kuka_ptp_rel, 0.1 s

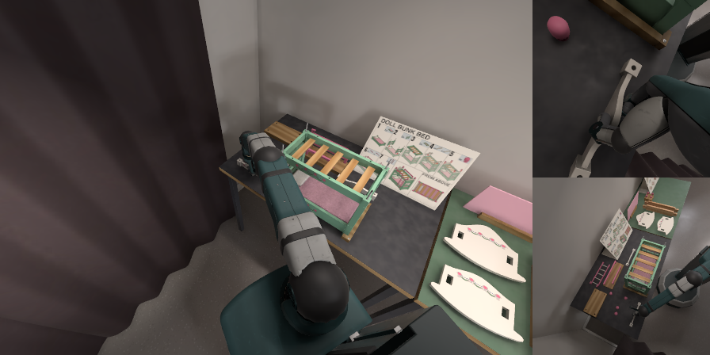R joints 11 82 42 56 159, 741 -131 38, 59 10 -80, -79 -14 -60, 0, tips 41 29 105, 20 34 103, 6 35 100. Torso joints 727. Base. Camera 9 138 895, 57 -29 -77, -45 -89 0

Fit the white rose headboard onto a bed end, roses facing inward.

GRIP(0.6)
SET_thumb({thumb_x -2.1, thumb_y -0.1, thumb_z 0.5})
